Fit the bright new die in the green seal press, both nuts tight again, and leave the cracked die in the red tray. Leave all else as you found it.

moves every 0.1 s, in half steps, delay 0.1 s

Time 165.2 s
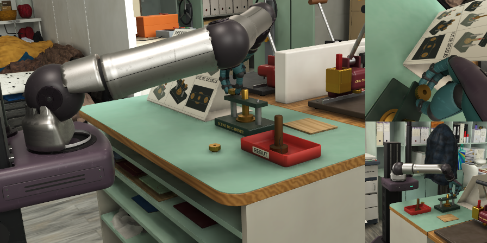C515 R532568577501600498455502589021t514529624i524565625m506565625r490540561l479539555e517522472

R496498498504632500500r500501497l500501498e437346474
R496498498504626500500
R496500498503622499500
R496500498503622499500r499501498l500501498e375334597
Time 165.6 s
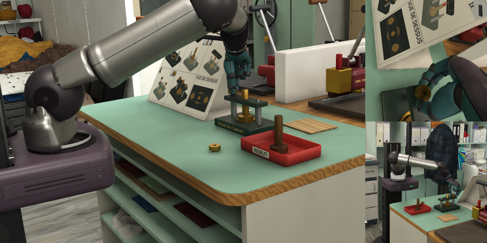C515 R532568577500600498524502597021t514529624i524565625m506564625r491541558l479540553e509501465

R498498499503624499500
R499498497503628499500
R501496498501634498500r500502499
R501496498501638498500e441486620
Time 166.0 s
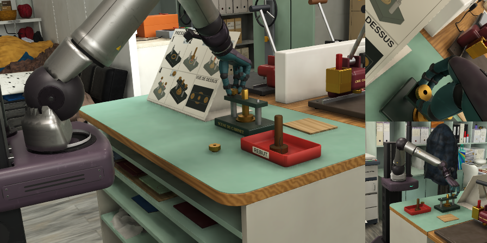C515 R532568577499600499577502564021t513529624i524565625m506565625r490541556l478541551e492478480

R501496498499642497500
R501498498499644497500
R499498497497644496500e495556620
R498498499497636496500
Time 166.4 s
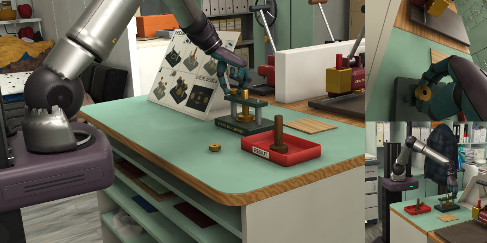C515 R532568577498600501600502496021t514528624i524564625m506564625r490543556l478541551e484477497

R496498498496598498500
R496498498498558499500
Rt507527490
hold
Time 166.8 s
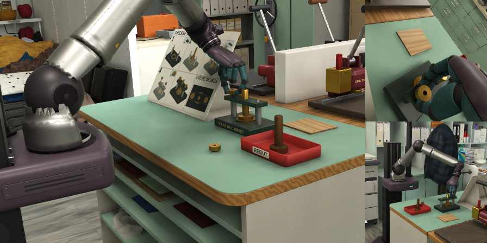C515 R532568577500600501581500442021t513528624i524564625m506564625r490543556l478541551e484485511

hold
R499498497
R499498497497498501500t503519494i498491497m500492497
R499494497497492501500t501506499i499497499m500498499
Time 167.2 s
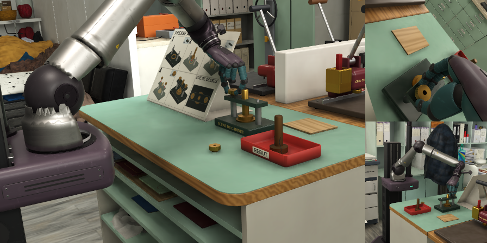C515 R532568577500600501579500439021t515528624i524564625m506564625r490543556l478541551e484485512

R499492497499476502500t500499500i500501500m500501500
R501492498500440500500t500497500i500503500m500504500
R499492497500404500500t500497500i500504500m500504500e499452424
R497496496500376500500i500503500m500503500e504448402
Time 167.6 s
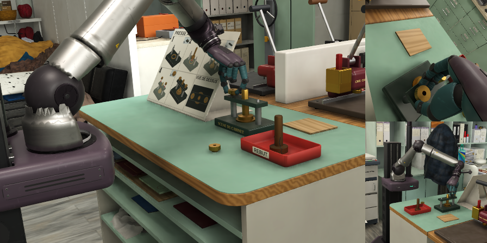C515 R532568577500600500585500447026t515525625i524566625m506566625r490543556l478541551e484483509

R495498496500362500500
R495498497500356500500t500500499
R495498497500354500500e536488382
R495498497500360500500
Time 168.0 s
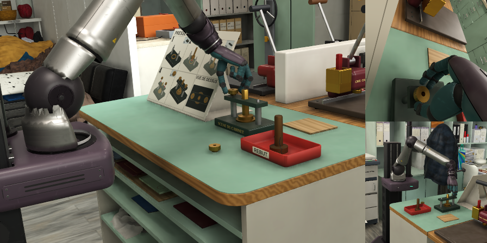C515 R532568577499600500599501511031t515523625i524569625m506569625r490543556l478541551e484476494

R496498498502366501500r500499502l501498502e584550379
R498498499503372499500i500501500m500501500r500498506l500498505e609594378
R500496500504376500500r500498506l500499504
R503492499504378500500l500499503
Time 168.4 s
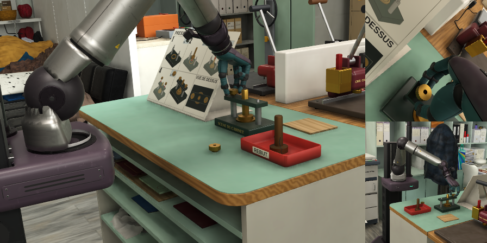C515 R531568577499600497567503574031t515523624i524569625m506569625r490542558l479540553e494480477

R504490497506378501500t500500501r500500502l501500502e609678433
R504492497504374502500r500500502l501499502e590680471
R502496496504368502500t500501500r500500502l500500503e572670517
R502498496503360504500t500501500r500500502l500500502
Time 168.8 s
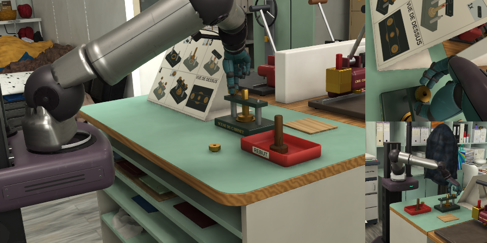C515 R532567577501600498509502600032t515523624i524570625m506570625r490541563l479539557e511504465

R499502497503356504500r500500502
R496504498503352504500l500500501e507582639
R496504498501352503500
R494504499501362503500
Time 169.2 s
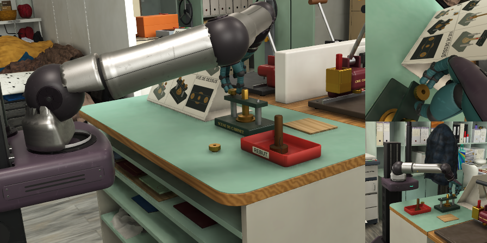C515 R533568577501600499440502580031t515524624i524570625m506570625r490541565l478539559e517523476

R494500499498400504500
R492498498498442504500
hold
hold
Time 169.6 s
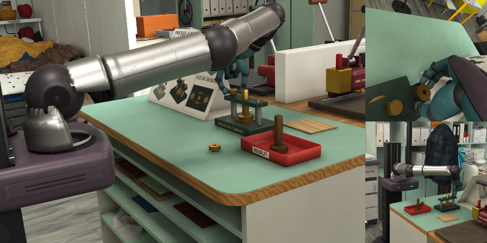C515 R532568577500600500406500533031t515524624i524570625m506570625r490541565l478539559e514527497

hold
hold
R499500497t500505500i500496500m500495500
R499500497501504498500
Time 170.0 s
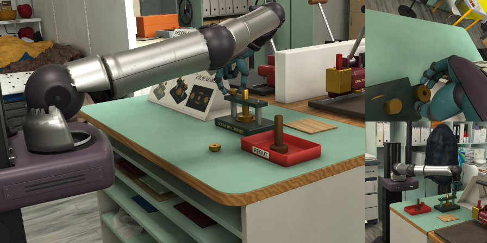C515 R532568577500600500404500529031t515524624i524570625m506570625r490541565l478539559e513527499

R499498497501514498500t500505500i500496500
R499498497500530500500t500499500i500496500m500495500e513506460
R499498497500564500500t501505499i499499500m500498499
R499500497500600500500t502517495i499495498m500494497r500500498l501501498
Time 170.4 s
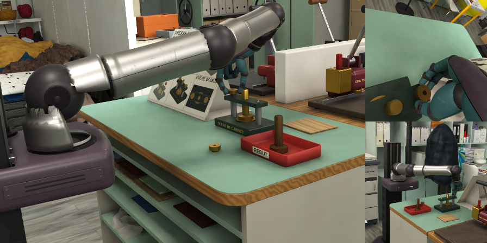C515 R532568577501600500406501534025t515526625i524566625m506566626r490541565l478539559e514527496

R500498496500626500500t503527491i498490497m500490495r500500497e525478350
R498498495503638499500t503528490i498488496m500488495l501501497
R497496496504644500500t504526491i498487496r500500497
R495496496504644500500m499487495r500500497l500500498e472392395
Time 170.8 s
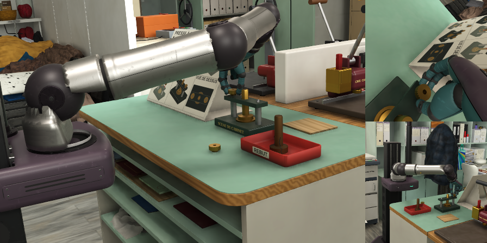C515 R532568577501600498439502579022t514529624i524566625m506565625r490541563l479540557e517524477

R495496497504638500500l500500498
R495498497504630500500r500500497l500500498
R496498498504624500500e410328525
R496500498503622499500m500489495r500501497l500501498
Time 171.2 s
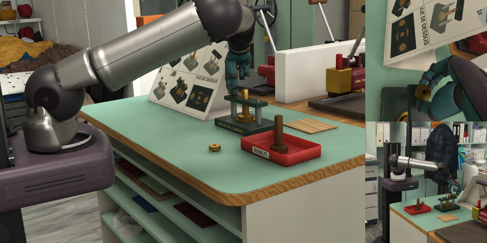C515 R532568577500600498508502600021t514529624i524566625m505564625r490541560l479540554e512505465

R496500498503622499500e367336604
R496498498503624499500
R498496499502628496500t506526491m501489496r499501499l500501498
R501496498502634496500e411452621
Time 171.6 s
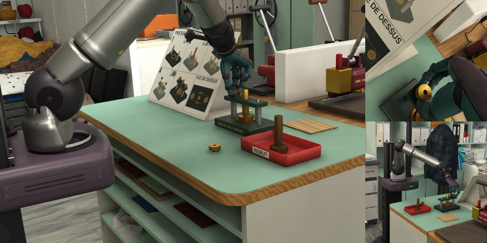C515 R532569577498600498566502575021t512529624i524565625m505564624r490542557l478541552e494480477

R500494500500640496500
R500496500500644496500
R500496500500646496500e482538618
R500496500500646496500
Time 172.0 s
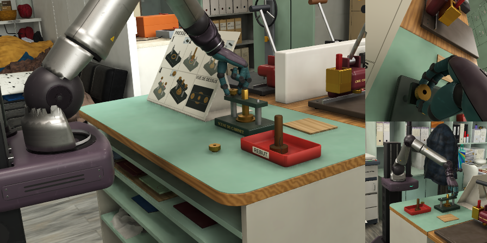C515 R532569577498600500599502514021t513529624i524565625m506564625r490542557l478542551e483475495

R498496499499634497500t507526490r500501499
R498496499497594496500
R498496499498554499500
hold
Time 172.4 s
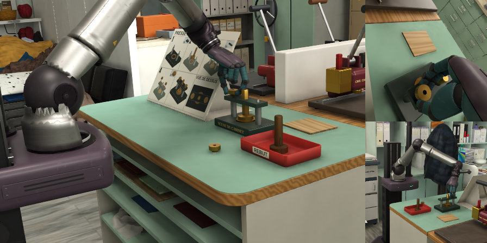C515 R532569577499600501585501447021t513528624i524565625m506564625r490543556l478542551e482483511

hold
hold
hold
R501492498499492497500t504517495i499491498m500492497
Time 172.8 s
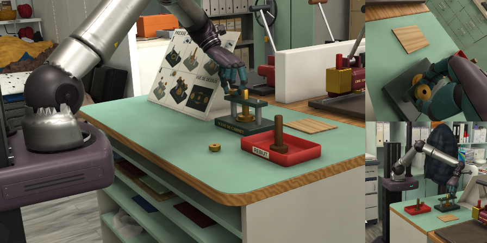C515 R532569577499600500579501439021t514529624i524566625m506564625r490543556l478542551e482484513

R503490499501480498500t501504499i500498499m500498499
R503490499501446498500t500498500i500501500m500501500e500472460
R503492499500412500500t500497500i500504500m500504500e500456431
R501492498500382500500t500498500e501446407
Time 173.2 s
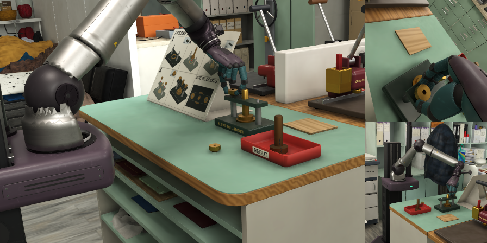C515 R532568577499600500584501446025t514527624i524566625m506565625r490543556l478542551e482483511

R497494496500366500500i500502500e506448394
R495496496500356500500i500499500
R495498496501354498500t499500499
R497498496503358499500e551504382
